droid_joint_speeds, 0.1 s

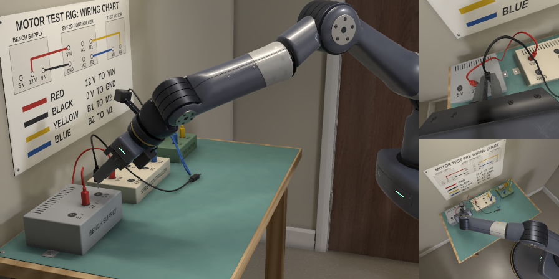R joints -19 68 36 -41 49 65, 816 139 109, 64 -31 -71, -43 -90 1, 11. Torso joints 463. Base. Camera 730 1176 524, -11 -94 -32, -99 12 -1

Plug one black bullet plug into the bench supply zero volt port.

[0.00, 0.00, 0.02, -0.06, -0.03, 0.05, 1.00, 0.000, 0.000, 0.000, 0.00]
